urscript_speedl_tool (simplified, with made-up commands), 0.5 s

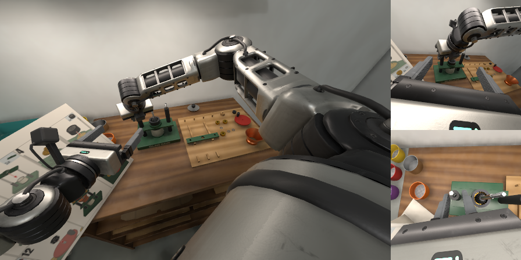R -243 356 449, -30 82 49, 85 0 53, 30. L -208 258 260, 10 17 98, 99 0 -10, 106. Base. Head -44 44. Camera 499, 0 69 72, 100 0 0

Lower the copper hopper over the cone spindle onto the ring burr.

right: speedl(in_tool([-0.032, 0.040, -0.112, -0.03, -0.02, 0.04]), a=5)
right: rq_move(186)
left: speedl(in_tool([0.000, 0.000, 0.000, 0.00, 0.00, 0.00]), a=5)
left: rq_move(10)
set_base([0.000, 0.000, 0.000])
set_head([0.00, 0.00])
